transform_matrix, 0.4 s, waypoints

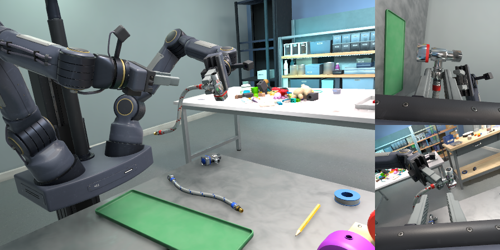R 539 -30 318, 23 95 -23, 93 -28 -23, 32. L 566 89 283, 30 -92 -25, -1 -27 96, 21. Camera 1044 -550 380, -65 72 -24, 76 64 -11
right matrix: 0.283 0.932 0.226 0.539 0.161 -0.278 0.947 -0.030 0.945 -0.232 -0.229 0.318; gripper: 0.032
left matrix: 0.954 -0.014 0.300 0.566 0.286 -0.267 -0.920 0.089 0.093 0.964 -0.250 0.283; gripper: 0.021

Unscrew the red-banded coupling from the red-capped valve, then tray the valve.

right matrix: 0.045 0.998 0.039 0.538 -0.035 -0.038 0.999 -0.001 0.998 -0.046 0.033 0.326
left matrix: 0.941 -0.005 0.338 0.515 0.338 -0.010 -0.941 0.069 0.008 1.000 -0.007 0.299; gripper: 0.000
